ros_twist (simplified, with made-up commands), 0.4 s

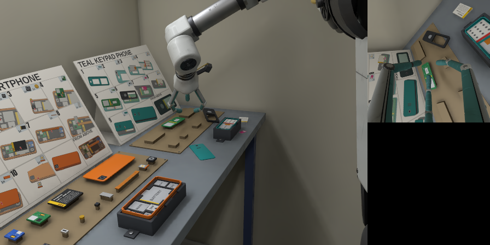R 397 -757 81, 10 -68 -72, -11 71 -69, 46, tips 0 -29 200, 26 15 200, -26 15 200. Base. Camera 204 380 431, 17 -93 -33, -99 -17 -4

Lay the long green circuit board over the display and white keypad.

twist: {linear: {x: 0.037, y: -0.003, z: -0.006}, angular: {x: -0.09, y: -0.01, z: -0.36}}
gripper: {position: 0.046}
thumb: {thumb_x: 0.000, thumb_y: 0.000, thumb_z: 0.000}
index: {index_x: 0.000, index_y: 0.000, index_z: 0.000}
middle: {middle_x: 0.000, middle_y: 0.000, middle_z: 0.000}
cmd_vel: {linear: {x: 0.000, y: 0.000}, angular: {z: 0.000}}
